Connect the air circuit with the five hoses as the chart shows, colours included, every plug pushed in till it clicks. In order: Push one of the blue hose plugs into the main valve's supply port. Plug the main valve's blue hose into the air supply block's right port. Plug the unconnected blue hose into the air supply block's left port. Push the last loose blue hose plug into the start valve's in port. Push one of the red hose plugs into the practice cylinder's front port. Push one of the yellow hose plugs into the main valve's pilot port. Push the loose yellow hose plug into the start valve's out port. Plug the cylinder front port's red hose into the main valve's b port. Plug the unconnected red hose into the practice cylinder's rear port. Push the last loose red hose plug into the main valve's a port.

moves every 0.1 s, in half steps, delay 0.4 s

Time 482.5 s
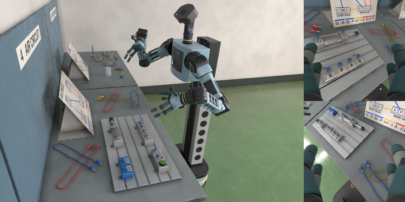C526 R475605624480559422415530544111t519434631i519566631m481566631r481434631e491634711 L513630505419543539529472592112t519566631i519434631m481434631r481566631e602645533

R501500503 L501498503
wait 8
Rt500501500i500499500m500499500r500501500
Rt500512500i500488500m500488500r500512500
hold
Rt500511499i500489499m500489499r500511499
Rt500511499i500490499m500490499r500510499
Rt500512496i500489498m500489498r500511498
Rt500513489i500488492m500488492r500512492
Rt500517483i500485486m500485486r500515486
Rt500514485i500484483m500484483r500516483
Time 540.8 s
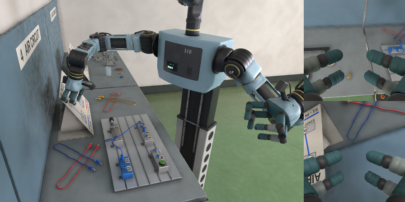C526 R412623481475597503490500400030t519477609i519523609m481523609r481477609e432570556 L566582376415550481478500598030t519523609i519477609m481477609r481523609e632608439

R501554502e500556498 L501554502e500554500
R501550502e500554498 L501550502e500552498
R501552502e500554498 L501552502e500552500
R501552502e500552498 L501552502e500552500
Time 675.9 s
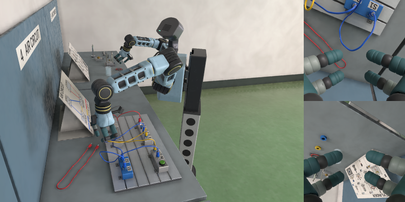C526 R443634686463587534432500426029t519477609i519523609m481523609r481477609e526602709 L455638436499600499560500420030t519523609i519477609m481477609r481523609e519566477

hold
hold
hold
hold
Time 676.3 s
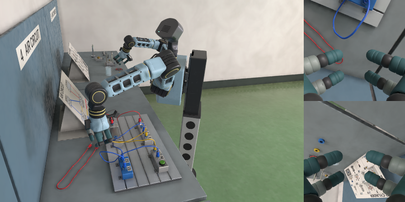C526 R443634681464587534431500427029t519477609i519523609m481523609r481477609e527602704 L452638431499600499560500420030t519523609i519477609m481477609r481523609e517566471

hold
hold
hold
L500492524505494493500e495504497
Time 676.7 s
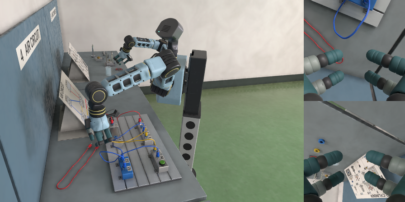C526 R443634681464587534431500427029t519477609i519523609m481523609r481477609e526602703 L452638431499600499560500420030t519523609i519477609m481477609r481523609e516566470

L495486548512488486500e489508492
L491484572518482478500e480516486
L486484586524478473500e469518485
L480492594527474472500e456518489
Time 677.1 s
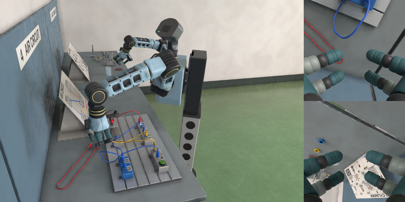C526 R443634681464587534431500427029t519477609i519523609m481523609r481477609e526602703 L452638432499600500560500420030t519523609i519477609m481477609r481523609e516566470

L478500597530474472500
L476512596530474472500
L475520595531474473500
L474528592532474476500
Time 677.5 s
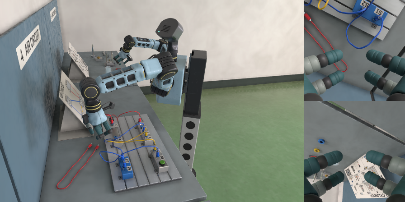C526 R443634681464587534431500427029t519477609i519523609m481523609r481477609e526602703 L450635443510599509568500426030t519523609i519477609m481477609r481523609e514568469

L473538591533474477500e447528492
L472548585534474480500e449536489
L472556581535472481500e452544485
L474564572537472482500e456558479
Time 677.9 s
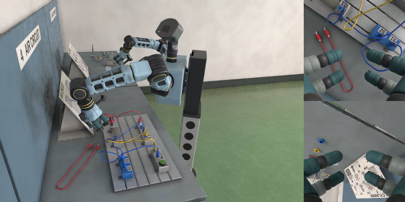C526 R443634681464587534431500427029t519477609i519523609m481523609r481477609e526602703 L445638461524592530579499439030t519523609i519477609m481477609r481523609e503571468

L476572566537472482500e461570475
L477582557538472485500
L477590550536472487500
L480600542538472488500
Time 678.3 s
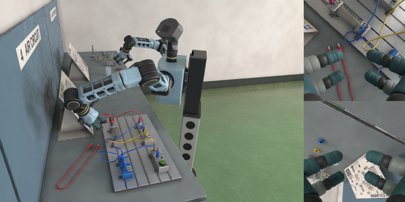C526 R443634681464587534431500427029t519477609i519523609m481523609r481477609e526602703 L440646475529581551587499451030t519523609i519477609m481477609r481523609e495578466

L484604533537474489500
L489596519533476491500
L494582508526478494500
L499554502517484497500
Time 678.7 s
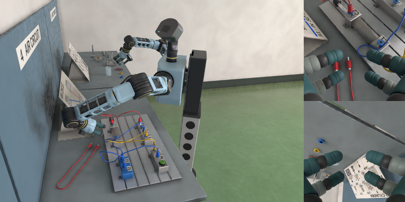C526 R443634681464587534432500427029t519477609i519523609m481523609r481477609e526602703 L436661485527566571594499465030t519523609i519477609m481477609r481523609e489592461

hold
hold
hold
hold
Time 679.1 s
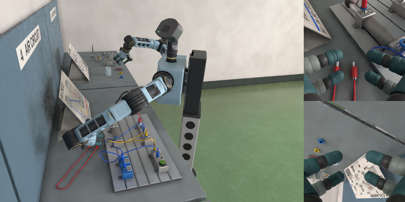C526 R443634681464587534432500427029t519477609i519523609m481523609r481477609e526602703 L434674487522552583597499475030t519523609i519477609m481477609r481523609e486604460

hold
L503514500t500495500i500505500m500505500r500495500
L504528501500498500500
L503540502m500505500r500495500
L503542502t500498499i500502499m500502499r500498499
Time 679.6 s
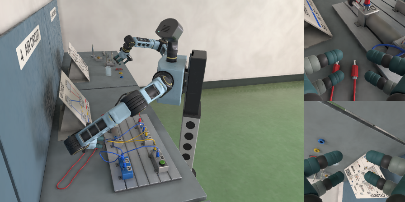C526 R443634681464587534431500427029t519477609i519523609m481523609r481477609e526602703 L434676487519550584597500478030t519523609i519477609m481477609r481523609e485607460

L502538504t500496498i500505498m500505498r500495498
L504530505t500499500i500501500m500501500r500499500
L505518511r500500501
L505508513
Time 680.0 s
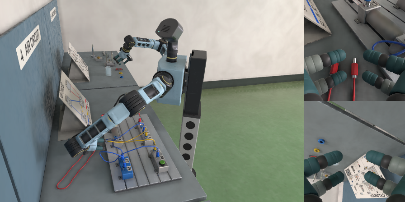C526 R443634681464587534431500427029t519477609i519523609m481523609r481477609e526602703 L434680488519550584598500478021t519518609i519482609m481482609r481519609e482608462

L506504516
L506502516
L505502513
L504502508m500499501
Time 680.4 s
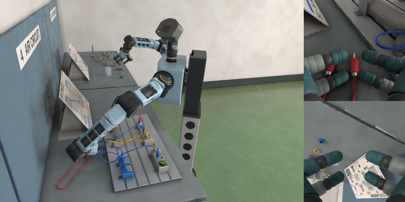C526 R443634681464587534431500427029t519477609i519523609m481523609r481477609e526602703 L434685488519550584598500479017t519517609i519484608m481483608r481517608e480609463

Lm500498501
Lt500495500i500505500m500504501r500496501
hold
Lt500495500i500505500r500496501
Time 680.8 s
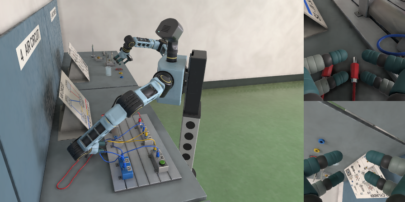C526 R443634681464587534431500427029t519477609i519523609m481523609r481477609e526602703 L435686491519551584598500478018t519517609i519483609m481484608r481517608e481609463

Lt500495500i500505500m500504501r500496501
Lt500495500i500505500m500499500r500501500
Lt500495500i500505500m500499500r500501500
Lt500495500i500505500
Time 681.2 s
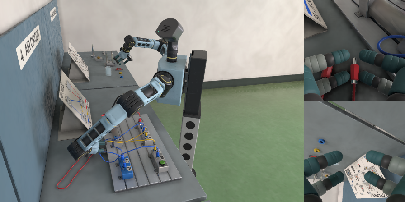C526 R443634681464587534431500427029t519477609i519523609m481523609r481477609e526602703 L435686491518551584598500479009t519512609i519487609m481486609r481514609e481609463

Lt500500499i500500499m500501500r500499500
Lt500499498i500503497m500504498r500495498
Lt500496495i500508493m500510494r500490494
Lt500492493i500513489m500514490r500486490
